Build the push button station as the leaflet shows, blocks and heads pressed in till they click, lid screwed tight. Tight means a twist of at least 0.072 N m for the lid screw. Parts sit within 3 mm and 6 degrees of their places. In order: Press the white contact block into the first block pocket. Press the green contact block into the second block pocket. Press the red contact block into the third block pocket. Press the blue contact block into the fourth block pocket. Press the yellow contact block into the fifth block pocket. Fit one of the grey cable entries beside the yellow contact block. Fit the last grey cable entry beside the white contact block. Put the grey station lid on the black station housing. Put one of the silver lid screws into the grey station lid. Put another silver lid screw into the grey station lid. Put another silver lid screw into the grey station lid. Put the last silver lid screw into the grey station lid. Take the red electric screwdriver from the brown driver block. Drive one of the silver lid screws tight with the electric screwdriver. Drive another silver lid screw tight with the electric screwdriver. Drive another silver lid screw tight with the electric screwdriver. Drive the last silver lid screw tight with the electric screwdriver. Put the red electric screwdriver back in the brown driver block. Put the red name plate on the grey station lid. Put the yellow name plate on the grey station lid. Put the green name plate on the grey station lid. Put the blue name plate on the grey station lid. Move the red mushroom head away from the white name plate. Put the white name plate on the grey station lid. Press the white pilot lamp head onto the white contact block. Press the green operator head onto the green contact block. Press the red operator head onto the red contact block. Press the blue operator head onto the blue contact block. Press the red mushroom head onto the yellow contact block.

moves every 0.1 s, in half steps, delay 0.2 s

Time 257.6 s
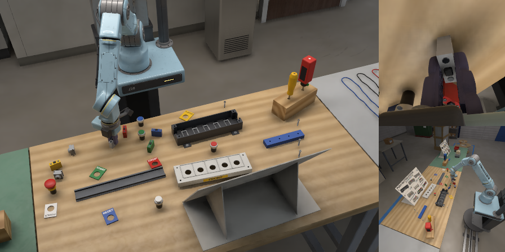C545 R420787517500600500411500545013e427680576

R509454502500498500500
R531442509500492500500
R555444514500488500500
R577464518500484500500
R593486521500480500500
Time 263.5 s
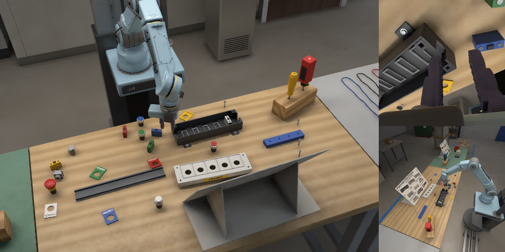C545 R469772518500600500402500520028e451676584

R458530483500510500500
R479534491
R494526498
R500514500
R500506500
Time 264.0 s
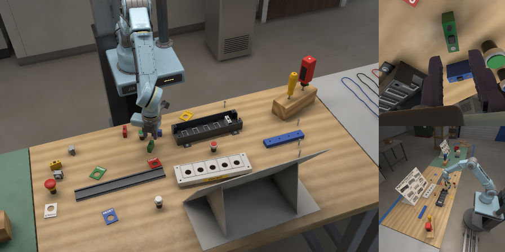C545 R459778514501600500404500528028e447679579

hold
hold
hold
R495516491
R489532484
R490540487
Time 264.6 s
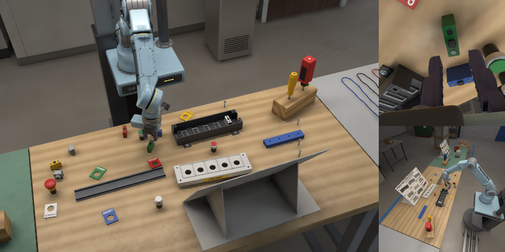C545 R458780513500600500404500528028e447681578

R492534497500500500472
R496518502
hold
hold
hold
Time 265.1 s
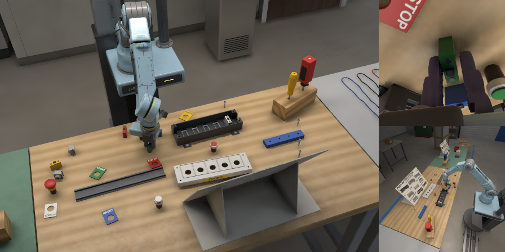C545 R456788511500600500404500528013e446685574

hold
R500496500
R502478501
R508454503499498502500
R526438512499494502500
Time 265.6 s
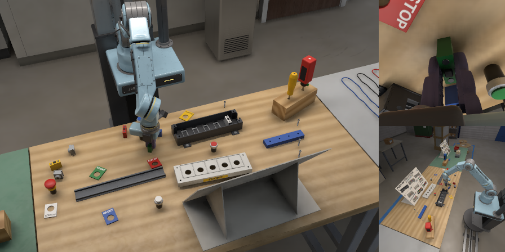C545 R456787512500600500404500528013e446684575

R547438521500488500500
R570456531500480500500e517476531
R585480537500476500500
R598494543502474501500
R607498547500472500500
